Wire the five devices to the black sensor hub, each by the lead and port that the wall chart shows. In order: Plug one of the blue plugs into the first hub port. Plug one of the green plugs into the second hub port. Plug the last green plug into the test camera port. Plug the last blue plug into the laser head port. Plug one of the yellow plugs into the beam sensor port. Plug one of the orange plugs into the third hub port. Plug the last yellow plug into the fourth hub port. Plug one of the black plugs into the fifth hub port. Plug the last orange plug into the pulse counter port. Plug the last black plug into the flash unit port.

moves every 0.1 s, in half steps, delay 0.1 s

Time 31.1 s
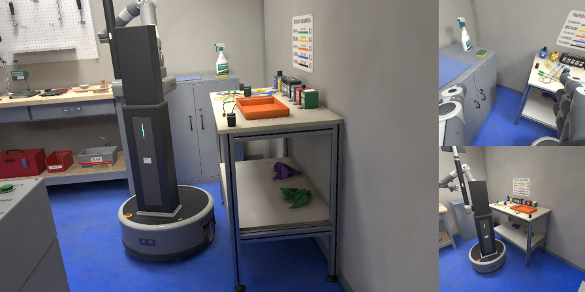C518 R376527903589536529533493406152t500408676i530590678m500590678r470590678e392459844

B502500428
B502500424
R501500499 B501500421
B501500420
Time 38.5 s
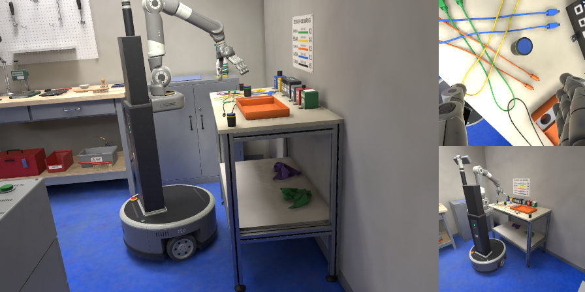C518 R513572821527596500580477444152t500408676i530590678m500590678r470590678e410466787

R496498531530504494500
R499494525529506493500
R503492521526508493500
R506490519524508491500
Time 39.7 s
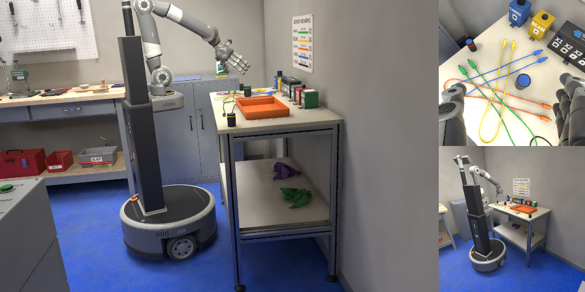C518 R518564831550579537564496423152t500408676i530590678m500590678r470590678e398467782

R510490491510510493500
R509490492509508495500
R507492493507508496500
R506494492504508496500
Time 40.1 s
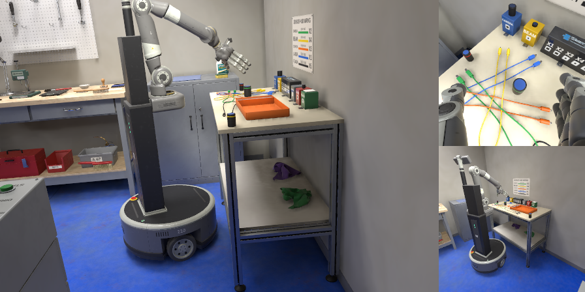C518 R520562829556573539558499419152t500408676i530590678m500590678r470590678e396467780

R505496490504506496500
R505496493503504497500
R503496497501502499500
R501498499
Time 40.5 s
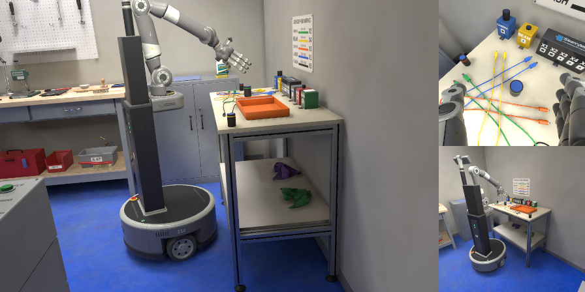C518 R522561827559571538555500416152t500408676i530590678m500590678r470590678e395468779

hold
hold
hold
R506510497t500505500i500495500m500495500r500495500
R510524493t500512500i500488500m500488500r500488500
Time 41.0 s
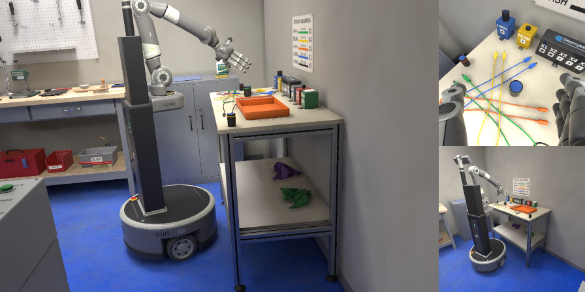C518 R522561827559571538555500416152t500408676i530590678m500590678r470590678e395468779

R516540496t500511500i500489500m500489500r500489500
R517550498501502499500t500510499i500489499m500490499r500490499
R518556499t500508499i500489499m500489499r500489499
R518554499t500506500i500489500m500489500r500489500
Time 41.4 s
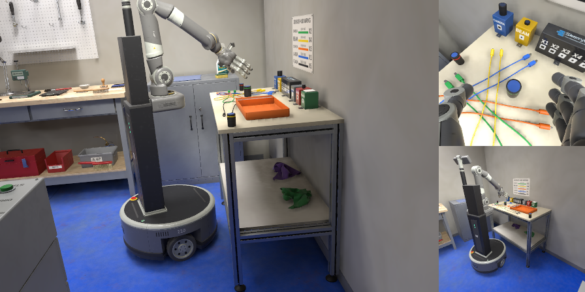C518 R525571826560571538554500416131t500421676i530575678m500575678r470575678e403467779

R517550503500500500500t500506500i500488500m500488500r500488500
R515546508t500507500i500487500m500487500r500487500
R514538506t500508499i500488500m500488500r500488500
R510528505t500509499i500488500m500488500r500488500
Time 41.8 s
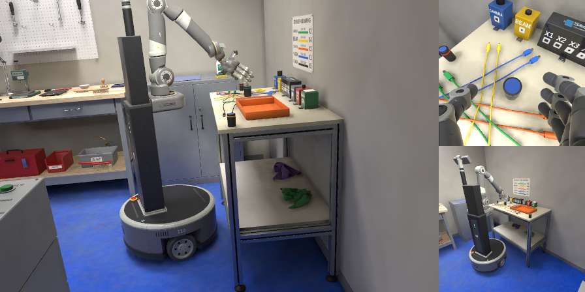C518 R529582827559571538554500416107t500429676i530559678m500560678r470560678e416466783

R506514503t500509499i500488500m500488500r500488500
Rt500510500i500495500m500495500r500495500
Rt500511500i500495500m500495500r500495500
Rt500512500
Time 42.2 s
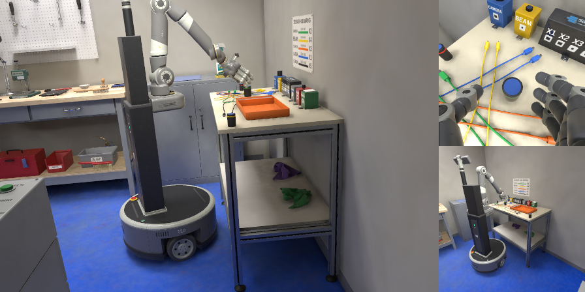C518 R530585828560571538554500416086t500439676i530548678m500549678r470549678e420467786

Rt500511500
Rt500505500i500495500m500495500r500495500
Ri500499500m500499500r500499500
Rt500507500i500497500m500497500r500497500
R500502500t500503500i500502500m500501500r500501500
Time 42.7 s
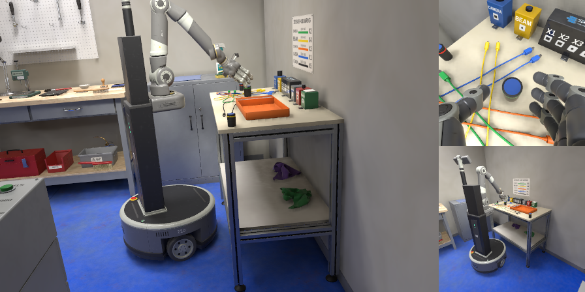C518 R530585828560571538554500416072t500449676i530544678m500544678r470544678e420467786

R504512502
R510524505i500502500
R514534509
R514540509
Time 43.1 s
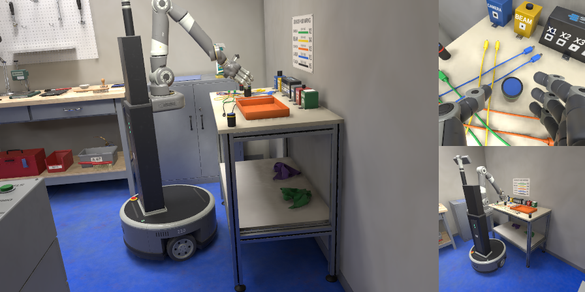C518 R531587828560571538554500416069t500453676i530545678m500545678r470545678e423467788

R514538506
R513532505
R508524506
R507520505
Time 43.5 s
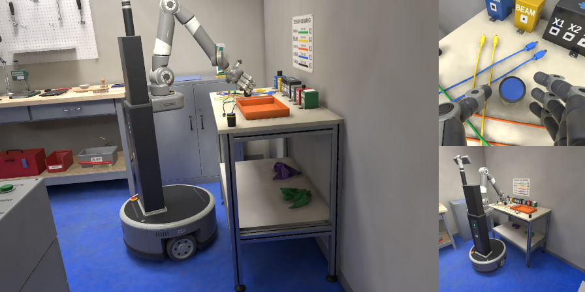C518 R534596830559571538554500416069t500453676i530545678m500545678r470545678e433469794

R506514503
R503510503
hold
R500502500
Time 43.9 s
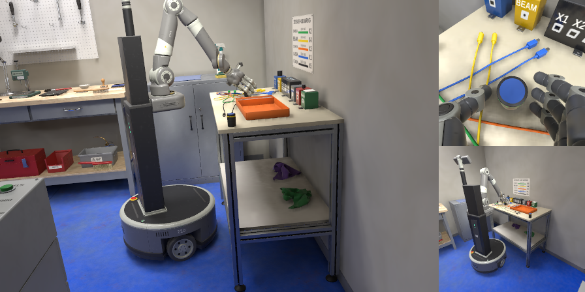C518 R536599831560571538554500416069t500453676i530545678m500545678r470545678e437470797

hold
hold
Rt500503500i500497500m500497500r500497500
Rt500505500i500495500m500495500r500495500
Ri500495500m500495500r500495500
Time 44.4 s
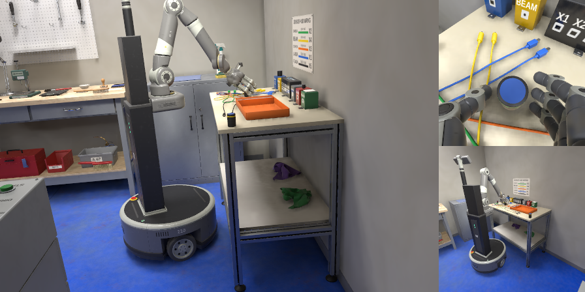C518 R536599831560570538554500416067t500454676i530544678m500544678r470544678e437471797

Rt500505500i500495500m500495500r500495500
Rt500505500i500495500m500495500r500495500
Rt500505500i500495500m500495500r500495500
Rt500505500i500495500m500495500r500495500
